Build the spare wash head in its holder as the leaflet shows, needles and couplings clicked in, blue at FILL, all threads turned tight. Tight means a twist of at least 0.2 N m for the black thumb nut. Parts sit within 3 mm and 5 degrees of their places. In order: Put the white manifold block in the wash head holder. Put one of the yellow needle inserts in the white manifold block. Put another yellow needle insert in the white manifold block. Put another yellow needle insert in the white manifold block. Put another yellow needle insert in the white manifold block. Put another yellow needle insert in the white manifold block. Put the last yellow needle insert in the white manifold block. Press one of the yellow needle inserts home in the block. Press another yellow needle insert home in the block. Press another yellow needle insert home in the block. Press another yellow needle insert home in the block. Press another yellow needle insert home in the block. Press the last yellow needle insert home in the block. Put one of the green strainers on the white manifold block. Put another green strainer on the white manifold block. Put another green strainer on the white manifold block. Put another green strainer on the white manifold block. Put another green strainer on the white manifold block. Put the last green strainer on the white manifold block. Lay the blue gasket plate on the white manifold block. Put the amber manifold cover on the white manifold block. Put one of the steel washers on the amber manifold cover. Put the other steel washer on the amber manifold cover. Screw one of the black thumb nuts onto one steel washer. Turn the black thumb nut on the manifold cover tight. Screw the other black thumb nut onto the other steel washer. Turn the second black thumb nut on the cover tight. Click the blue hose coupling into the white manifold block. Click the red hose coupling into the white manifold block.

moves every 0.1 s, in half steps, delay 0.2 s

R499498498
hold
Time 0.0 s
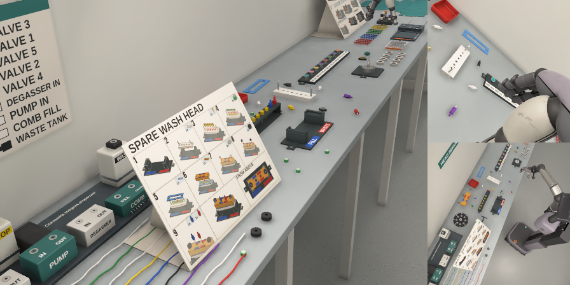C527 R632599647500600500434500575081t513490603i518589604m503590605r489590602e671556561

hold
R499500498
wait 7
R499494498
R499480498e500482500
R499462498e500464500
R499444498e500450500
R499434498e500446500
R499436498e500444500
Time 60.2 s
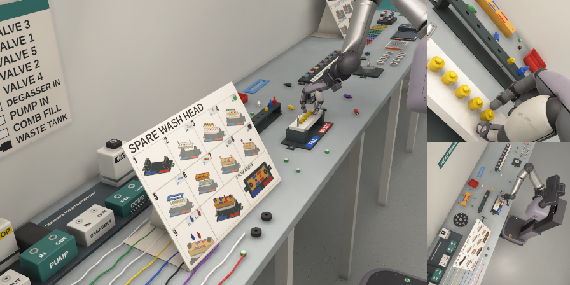C527 R570661613493600500415494553011t513524604i513557606m506537558r491534551e627565640

Rt499494501m500500502r500500501
hold
Rm500500502
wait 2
R499482498
R494462500504500499500
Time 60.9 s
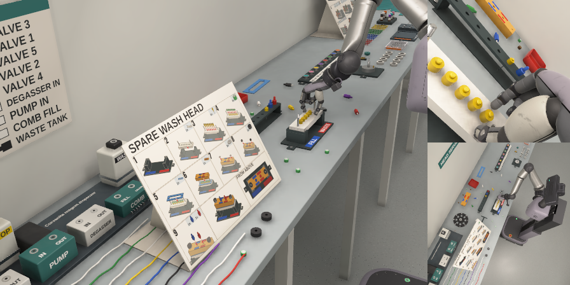C527 R570661613493600500415494553015t513520604i512558606m506537562r491534555e627564640

R464446517510500494500t500501500e514466475
R431446532518500486500t500504500e493470460
R399460549524500480500e463488450
R379478557527500476500t500503500e438512447
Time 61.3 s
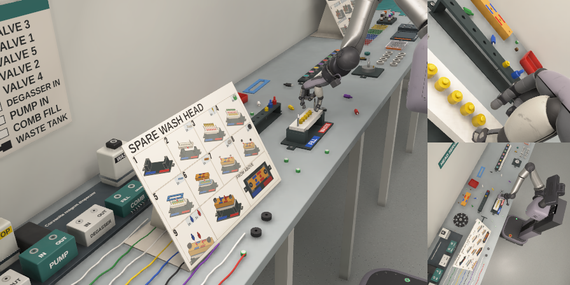C527 R567656615495600503415494553018t512517605i512558606m506537562r491534555e629560637

R370500563529502475500e418540451
R374518561529500475500
R396542552526500479500
R423558539521500483500
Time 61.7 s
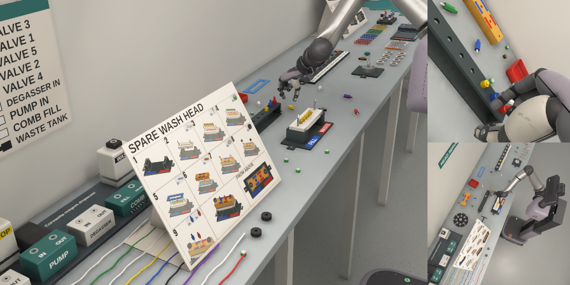C527 R549653625508598518415498553014t512520605i512558606m506537562r491534555e617564629

R453562523515500490500
R478556511
R493536503
R500518500
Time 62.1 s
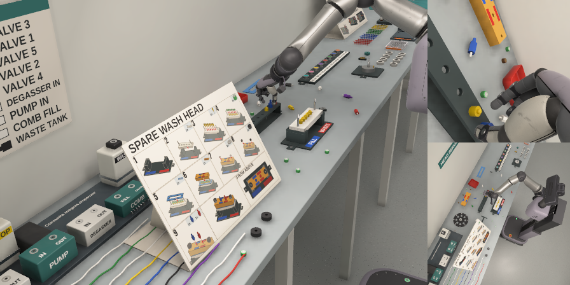C527 R537661632518594528415500553014t512521605i512558606m506537562r491534555e607576625

R501506497500500500500
Rt500506500i500495500
Ri500494500
Rt500507500i500494500
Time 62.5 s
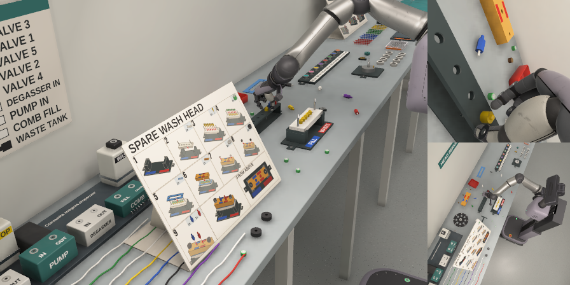C527 R536665632518594529415500553014t512521605i512558606m506537562r491534555e606577625

Rt500507499i500498499
Rt501506498i501494498
Rt501511496i502489496m500500498r500500498
Rt502514495i503484495m500500497
Rr500500497
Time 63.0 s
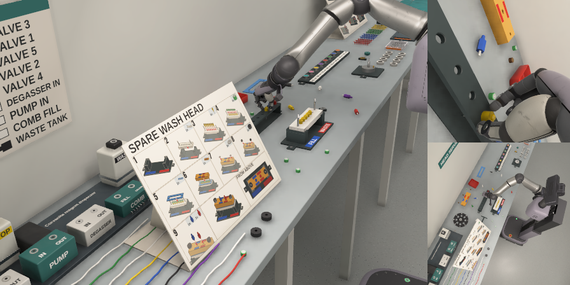C527 R536665632518594529415500553008t512525605i512555606m506537562r491534555e606577625

Rm500500497
Rr500500498
Rm500500497r500500498
hold
Rm500500497r500500498
hold
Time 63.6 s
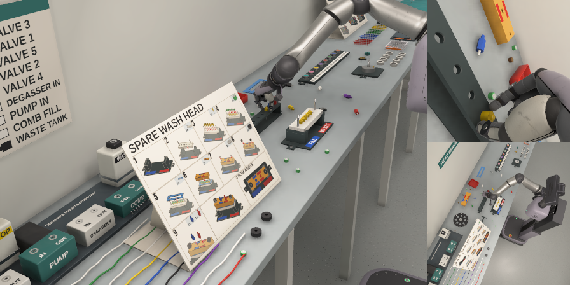C527 R536665632518594529415500553008t513525605i513555606m506537556r491534550e606577625

Rm500500498r500501498
R501498497
R501496497m500501498
hold
R502496499i501489497r500501499
Rt500506498i500494498
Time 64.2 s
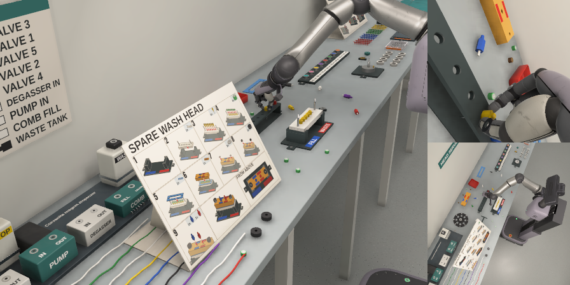C527 R536665632518594529415500553002t513530604i514550605m506538553r491535548e606577625

R500496500t500503499i500497499m500500501
Rr500500501
Rm500499502
R501498497
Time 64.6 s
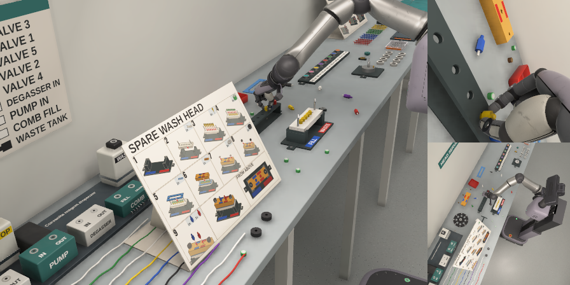C527 R536664632518594529415500553003t513529604i513551605m506538553r491536547e607577625

hold
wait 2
R501482497
R502464499
R502440499
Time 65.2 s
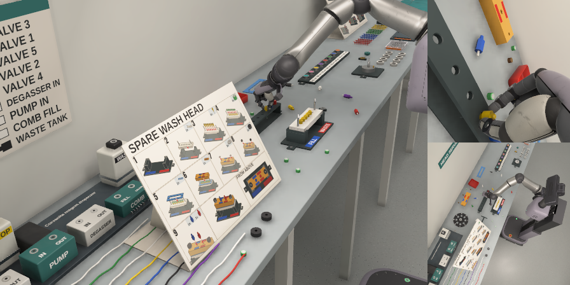C527 R536664632518594529415500553002t513529604i513551605m506537554r491535548e607577625

R507428495
R538428483501500502500
R573436467
R607454451503500503500
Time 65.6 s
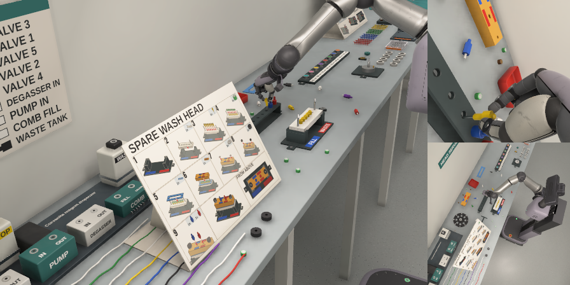C527 R538654632518594529415500553002t513529604i513551605m506537554r491535548e611570625

R628470442503500503500t501505499i501495499
R635488439503500503500t501507498i501493498
R630498444503500503500t501508498i501492498m500501499r500500499
R611508454t501509497i501491497
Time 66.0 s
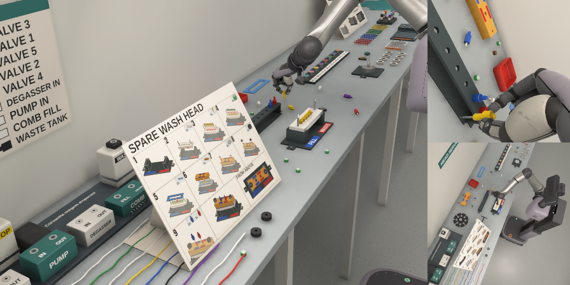C527 R556648623516594531415497552002t513529604i514550605m506537554r491535548e621558624

R585514464501502502500t501510497i502490497r500501499
R551512477t501511496i502489496
R525508488500500500500t500507498i501493498m500500499
Rt500503499i500497499
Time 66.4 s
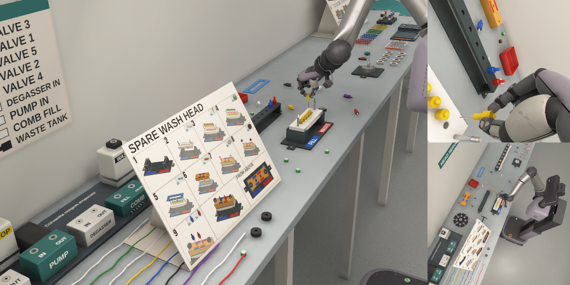C527 R570649617514594532415495552002t513530604i514550605m506538553r491536547e625553622

Rm500500501r500499501
hold
Rt501505499i500495499m499499502
R501500497501500502500
R501502497502500506500
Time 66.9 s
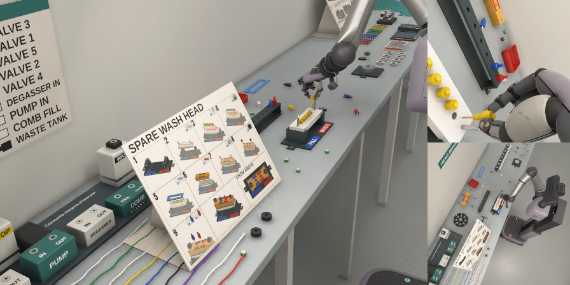C527 R572650616514594532415495552003t513529604i514551605m506538554r491535548e625553622

R503506497505500507500
R503508497506500509500
R502512495505500507500
R501520497
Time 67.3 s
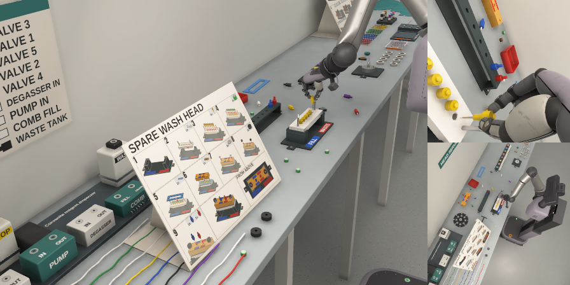C527 R572651616512594533415492552002t513529604i513551605m505537555r491535548e624553621

R499526498
R499532498
R499530498
R502526499
